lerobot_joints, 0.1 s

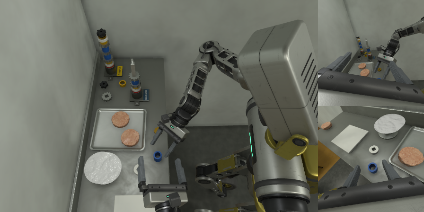R joints 59 56 -79 136 -138 49 35, 383 -56 78, 45 59 -66, 79 -61 0, 64. L joints 19 37 -7 132 -81 57 -53, 370 68 265, 25 -97 -7, -89 -20 -42, 110. Torso joints 374. Base. Camera 344 304 930, 6 -54 -84, -99 -11 0
{"right_j1.pos": 59.0, "right_j2.pos": 55.7, "right_j3.pos": -79.0, "right_j4.pos": 135.5, "right_j5.pos": -137.6, "right_j6.pos": 48.9, "right_j7.pos": 34.5, "right_grip.pos": 58, "left_j1.pos": 19.0, "left_j2.pos": 37.1, "left_j3.pos": -7.3, "left_j4.pos": 132.2, "left_j5.pos": -81.0, "left_j6.pos": 56.7, "left_j7.pos": -53.4, "left_grip.pos": 100, "t1.pos": 374.0, "forward.pos": 0.0, "left.pos": 0.0, "turn_left.pos": 0.0}

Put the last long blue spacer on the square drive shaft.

{"right_j1.pos": 56.7, "right_j2.pos": 53.6, "right_j3.pos": -79.7, "right_j4.pos": 132.9, "right_j5.pos": -140.6, "right_j6.pos": 47.8, "right_j7.pos": 34.5, "right_grip.pos": 53, "left_j1.pos": 19.0, "left_j2.pos": 37.1, "left_j3.pos": -7.3, "left_j4.pos": 132.2, "left_j5.pos": -81.0, "left_j6.pos": 56.7, "left_j7.pos": -53.4, "left_grip.pos": 100, "t1.pos": 374.0, "forward.pos": -0.1, "left.pos": 0.0, "turn_left.pos": 0.0}
